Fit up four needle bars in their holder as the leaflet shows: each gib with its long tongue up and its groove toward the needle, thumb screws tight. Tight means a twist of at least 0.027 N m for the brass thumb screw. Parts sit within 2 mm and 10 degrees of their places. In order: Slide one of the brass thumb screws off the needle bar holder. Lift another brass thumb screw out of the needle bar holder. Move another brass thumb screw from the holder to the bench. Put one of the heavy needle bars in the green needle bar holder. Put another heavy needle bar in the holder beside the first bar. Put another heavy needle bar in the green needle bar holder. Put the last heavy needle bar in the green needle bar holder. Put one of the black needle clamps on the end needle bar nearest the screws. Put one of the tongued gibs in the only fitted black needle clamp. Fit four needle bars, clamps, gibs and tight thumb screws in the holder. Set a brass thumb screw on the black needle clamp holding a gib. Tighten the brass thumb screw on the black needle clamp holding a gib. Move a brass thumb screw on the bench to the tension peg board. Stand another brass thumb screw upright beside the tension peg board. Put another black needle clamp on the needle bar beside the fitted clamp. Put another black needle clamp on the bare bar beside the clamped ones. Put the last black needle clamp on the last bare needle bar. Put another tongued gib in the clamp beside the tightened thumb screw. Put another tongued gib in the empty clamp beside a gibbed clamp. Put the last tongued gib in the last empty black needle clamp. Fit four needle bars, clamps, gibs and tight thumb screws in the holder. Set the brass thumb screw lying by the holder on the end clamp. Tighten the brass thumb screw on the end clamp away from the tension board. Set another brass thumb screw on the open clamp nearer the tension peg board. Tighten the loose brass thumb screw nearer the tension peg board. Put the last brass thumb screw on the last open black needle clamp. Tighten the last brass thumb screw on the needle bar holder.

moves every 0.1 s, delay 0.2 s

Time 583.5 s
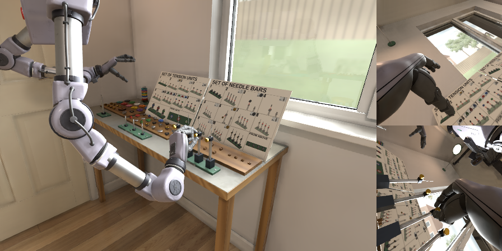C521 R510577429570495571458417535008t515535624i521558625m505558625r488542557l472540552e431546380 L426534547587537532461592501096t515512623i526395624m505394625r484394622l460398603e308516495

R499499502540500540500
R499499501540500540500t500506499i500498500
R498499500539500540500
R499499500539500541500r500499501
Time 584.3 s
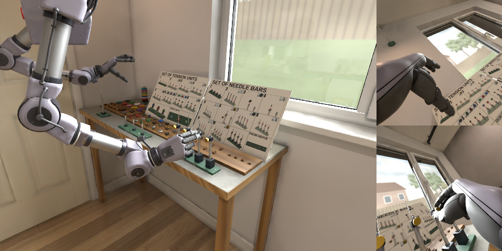C521 R510577430575498567556448435008t515534624i521558625m505558625r488542557l472540552e403545395 L426534547587537532461592501096t515512623i526395624m505394625r484394622l460398603e308516495

R500499500522500523500t500502499i500499499r500499503
R500499500518500519500r500499503l500500502
R500499500517499518500t500503499m500497499
R500500500518499518500t501507498i500498499m500496498r500501500
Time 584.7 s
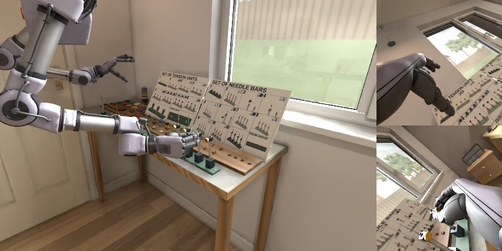C521 R510576429576501566566501424009t515533624i521557625m505558625r489541561l473539555e392540391 L426534547587537532461592501096t515512623i526395624m505394625r484394622l460398603e308516495

R501500500519499520500t501510498i500496499m500495498r500501497l500500498
R501500500520499521500t501510497m500494497
R501500498521499522500t501510497i500496499r500501497
R500501498521499523500t501508498r500501497l500501498
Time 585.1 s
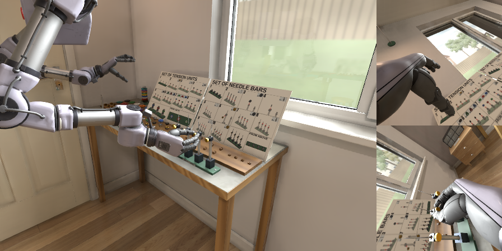C521 R510576430575502566561538430007t515535624i521557625m505557625r488541560l473539555e397536374 L426534547587537532461592501096t515512623i526395624m505394625r484394622l460398603e308516495

R501501498520499522500t501507498m500495498
R501501498514499516500i500497499r500501498l500501498
R501501498507500508500t500506498m500496498
hold
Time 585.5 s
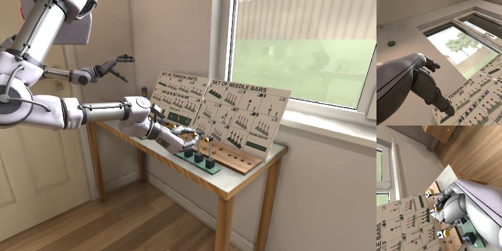C521 R510576430573504568545573448007t515535624i521557625m505557625r488542557l472540552e412529356 L426534546587537532461592501096t515512623i526395624m505394625r484394622l460398603e307516495

Rt500505498i500498499r500499501
Rm500496499l500500501
Rt501507498
Rt501509498i500496499m500495498
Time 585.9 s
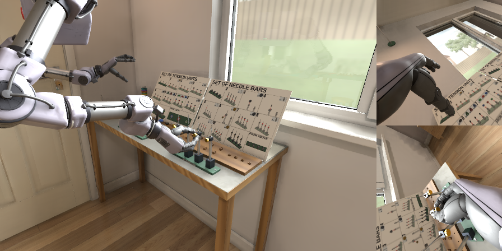C521 R510576429573504568541576451008t515534624i521557625m505557625r488542557l472540551e416527353 L426534547587537532461592501096t515512623i526395624m505394625r484394622l460398603e308516495

Rt501506498i500498499m500497498
Rt500501500i500499500m500499500l500500499
Rt500499500i500501500m500501500
Rt500499500
Rt500499500i500501500m500501500
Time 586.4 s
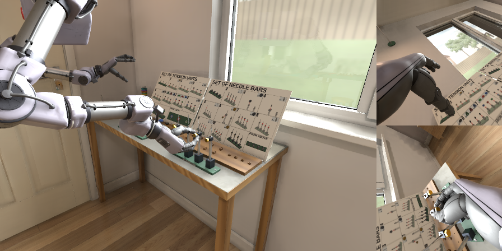C521 R510576429573505568541576450008t515534624i521558625m505557625r488542557l472540552e416527353 L426534547587537532461592501096t515512623i526395624m505394625r484394622l460398603e308516495

Rt500498500i500502500m500501500
Rt500497500i500504500m500503500
Ri500503500
Rt500499500
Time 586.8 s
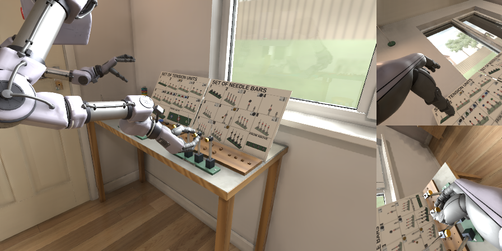C521 R510576429573505568541576450012t515532624i522559625m505559626r488542557l472540551e416527353 L426534547587537532461592501096t515512623i526395624m505394625r484394622l460398603e308516495

Ri500502500m500503500r500499504l500499504
R500500500497500497500r500499505
R500500501490499490500r500498506l500499505
R500500501484499483500t500499500i500501500r500499505l500499504
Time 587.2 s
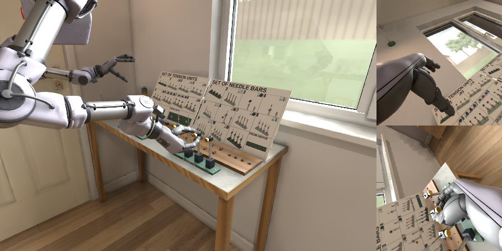C521 R510576429573505568541576450017t515530624i522562625m505562626r488542558l472539552e416527353 L426534547587537532461592501096t515512623i526395624m505394625r484394622l460398603e308516495

R499500501481500479500l500499504
R499500500480500478500r500500502
R499501500480500478500
R500500500480500478500
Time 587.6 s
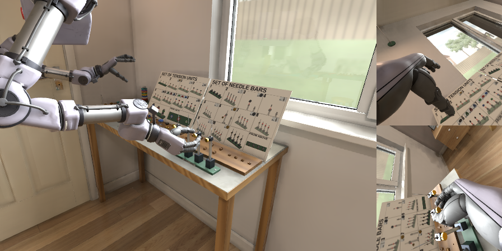C521 R510576429573503568556555438019t515530624i522564625m505564626r489540565l473538558e406532362 L426534547587537532461592501096t515512623i526395624m505394625r484394622l460398603e308516495

R500500501482500480500
R500500500483500482500
R500500500484500483500
R499500501483500482500
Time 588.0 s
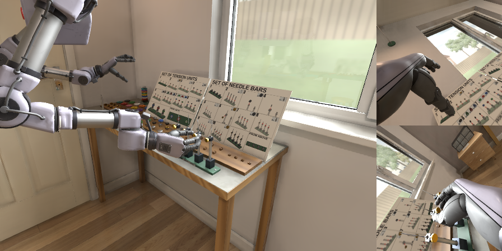C521 R510576429573501569567516428019t515529624i522564625m505564626r489540566l473538559e395537380 L426534547587537532461592501096t515512623i526395624m505394625r484394622l460398603e308516495

R500500502477500475500
R500500502471499469500
R499500503466498464500
R499500501463499461500
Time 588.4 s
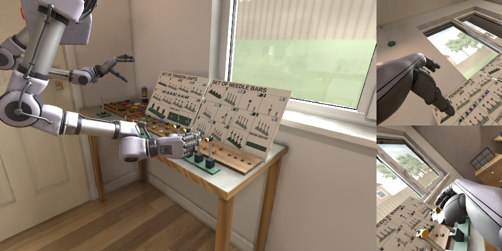C521 R510577429573501569567477429020t515529624i522564625m505564626r489540566l473538559e394541392 L426534547587537532461592501096t515512623i526395624m505394625r484394622l460398603e308516495

R500500500461499459500
R501500500462499459500
R501501499462500460500
R501501499461500459500
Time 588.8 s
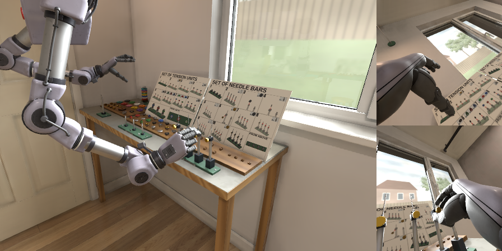C521 R509577430571501570539416461020t515529624i522564625m505564626r489540566l473538559e409547392 L426534547587537532461592501096t515512623i526395624m505394625r484394622l460398603e308516495

R501501499461500459500
R501501498461499460500
R501501498461499460500
R501500497460499459500
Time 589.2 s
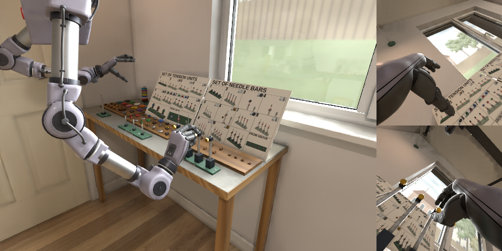C521 R509577430572500570485402516020t515529624i522564625m505564626r489540566l473538559e424547386 L426534547587537532461592501096t515512623i526395624m505394625r484394622l460398603e307516495

R502500497461500459500
R502500498461500459500
R501500498460500459500
R501499498460500460500
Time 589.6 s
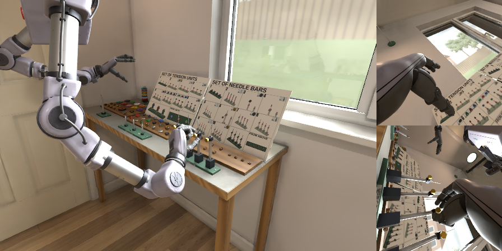C521 R510577430571500570440447561020t515529624i522564625m505564626r489540566l473538559e429542372 L426534546587537532461592501096t515512623i526395624m505394625r484394622l460398603e308516495

R501498498461499460500
R501498499461499459500
R501498499461500460500
R500498499461500461500
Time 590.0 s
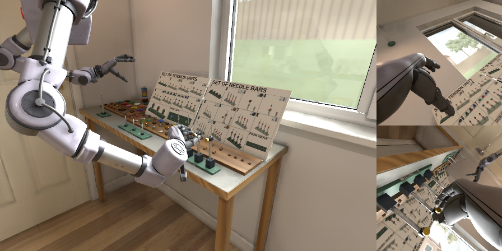C521 R510578430571500570432526569020t515529624i522564625m505564626r489540566l473538559e427531355 L426534546587537532461592501096t515512623i526395624m505394625r484394622l460398603e308516495

R500498499467500466500
R500498499475500474500
R500499500485500485500
R500499500494500494500
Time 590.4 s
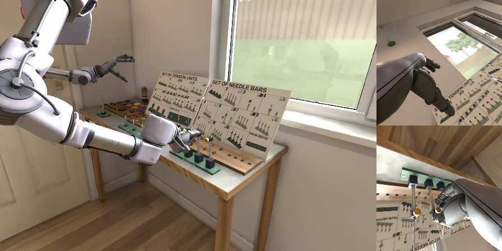C521 R510577429571500570464586537020t515529624i522564625m505564626r489540566l473538559e425522346 L426534546587537532461592501096t515512623i526395624m505394625r484394622l460398603e308516495

hold
hold
hold
Rm500499499
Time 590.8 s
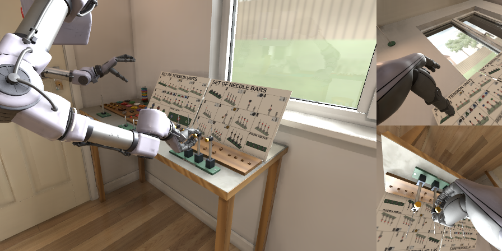C521 R510577429571500570477594524020t515529624i522564625m505564626r489540566l473538559e425520345 L426534547587537532461592501096t515512623i526395624m505394625r484394622l460398603e308516495

Rt500503500i500497500m500495499
Rt500504500i500496500m500495500
Ri500496500
Rt500503500i500496500m500498500
Rt500499500i500501500
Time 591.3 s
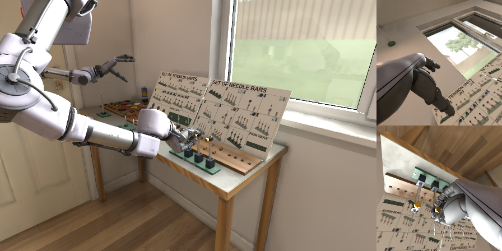C521 R510577429571500570476594524013t515532624i522561625m505559625r489540566l473538559e425520345 L426534547587537532461592501096t515512623i526395624m505394625r484394622l460398603e308516495

Rt500503499i500498499m500497499l500500499
Rt501508498i500497499m500495498r500500497l500500497
Rt501510498i500495499m500495498
Rt501508498i500497499r500500497
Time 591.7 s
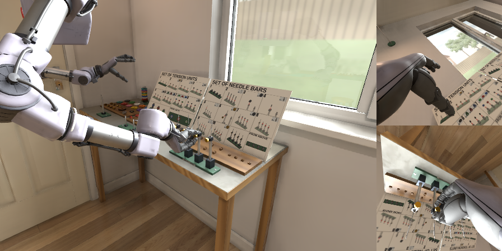C521 R510577429571500570476594524010t515533624i522559625m505558625r489540566l473538559e425520345 L426534547587537532461592501096t515512623i526395624m505394625r484394622l460398603e308516495

Ri500496499m500495498r500500497l500500498
R500500500506500506500t500506498l500500498
R500501500513500514500r500500497l500500498
R500501500524500524500m500496499r500501497l500501498
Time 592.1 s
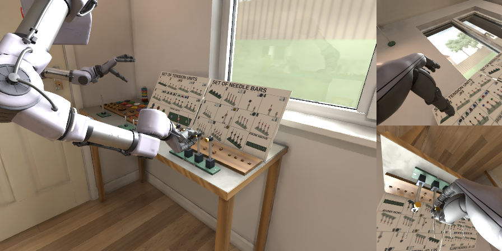C521 R510577429571500570476594525008t515535624i521559625m505557625r489540561l473538556e425520345 L426534547587537532461592501096t515512623i526395624m505394625r484394622l460398603e308516495

R500501501533500533500t501508498l500501498
R500500501538500538500t501509497m500495498r500501498l500501498
R500500501539500540500t501510497i500496499r500501498l500501498
R500500501539500540500t501509498
